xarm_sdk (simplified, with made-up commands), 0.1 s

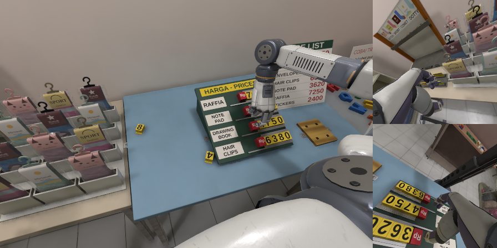R 393 -508 144, 27 -8 -96, -87 41 -28, 70, tips 15 4 124, 23 89 125, 6 89 126, -10 40 65, -21 39 59. L 469 390 207, 0 1 -100, -97 -25 0, 37, tips 15 -20 124, 24 -73 125, 6 -73 125, -10 -41 66, -21 -39 59. Base. Head -31 49. Camera 116 -39 637, 56 -33 -76, -51 -86 0
right.set_servo_cartesian([392.7, -507.7, 144.2, -163.9, 2.5, -114.7])
right.set_gripper_position(620)
right.move_thumb(15.2, 4.0, 124.2)
right.move_index(23.2, 89.2, 125.5)
right.move_middle(5.9, 88.8, 125.6)
right.move_ring(-9.7, 40.1, 65.2)
right.move_little(-21.5, 39.1, 58.6)
left.set_servo_cartesian([469.2, 390.2, 206.8, -179.9, 0.3, -75.3])
left.set_gripper_position(330)
left.move_thumb(14.7, -20.4, 124.2)
left.move_index(23.7, -72.7, 125.0)
left.move_middle(6.2, -72.8, 125.2)
left.move_ring(-9.9, -40.5, 65.9)
left.move_little(-21.1, -39.3, 59.2)
base.move(0.0, 0.0, 0.0)
head.move(-30.6, 49.4)

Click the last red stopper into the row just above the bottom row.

right.set_servo_cartesian([415.4, -499.6, 186.9, -170.5, 4.7, -131.6])
right.set_gripper_position(619)
right.move_thumb(15.3, 3.9, 124.1)
right.move_index(23.2, 89.4, 125.4)
right.move_middle(6.7, 89.1, 125.7)
right.move_ring(-9.7, 40.0, 66.1)
right.move_little(-21.5, 39.1, 59.9)
left.set_servo_cartesian([469.8, 390.0, 206.5, -179.9, 0.3, -75.3])
left.set_gripper_position(332)
left.move_thumb(14.9, -20.9, 124.2)
left.move_index(23.7, -72.4, 125.0)
left.move_middle(6.2, -72.5, 125.2)
left.move_ring(-10.0, -40.4, 65.1)
left.move_little(-21.2, -39.4, 58.4)
head.move(-30.5, 49.4)
